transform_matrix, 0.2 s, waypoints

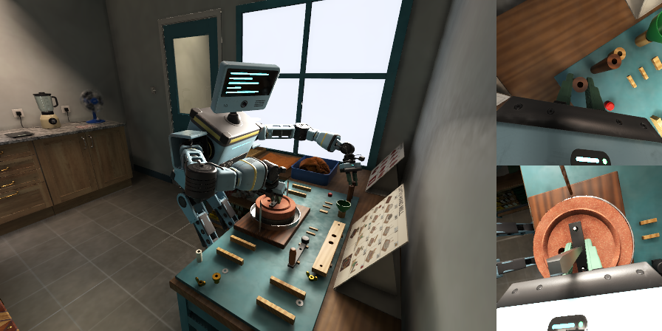R 415 -77 124, 0 47 -88, 100 0 0, 22. L 690 368 103, 35 -36 -87, -71 -71 1, 23. Base. Camera 800 -944 651, -49 79 -35, 85 53 1
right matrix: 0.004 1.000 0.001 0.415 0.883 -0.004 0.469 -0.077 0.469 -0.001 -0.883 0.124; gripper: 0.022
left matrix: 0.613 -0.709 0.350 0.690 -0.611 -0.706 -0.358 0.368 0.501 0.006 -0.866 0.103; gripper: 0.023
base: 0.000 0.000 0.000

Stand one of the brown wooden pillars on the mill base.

right matrix: 0.004 1.000 -0.001 0.415 0.884 -0.003 0.468 -0.077 0.468 -0.003 -0.884 0.124; gripper: 0.038
left matrix: 0.612 -0.709 0.350 0.690 -0.612 -0.705 -0.358 0.368 0.501 0.005 -0.866 0.103; gripper: 0.000
